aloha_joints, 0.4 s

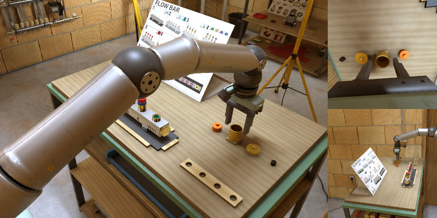R joints 4 57 -2 51 2 72 -6, 731 -54 88, 0 0 -100, -1 100 0, 56. Torso joints 543. Base. Camera 83 -424 668, 54 59 -59, 74 -67 2
[0.066, 0.997, -0.029, 0.894, 0.027, 1.251, -0.104, 0.51, 0.543, 0.000, 0.000, 0.000]

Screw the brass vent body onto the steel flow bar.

[0.065, 1.022, -0.028, 0.914, 0.027, 1.204, -0.102, 0.51, 0.543, 0.000, 0.000, 0.000]
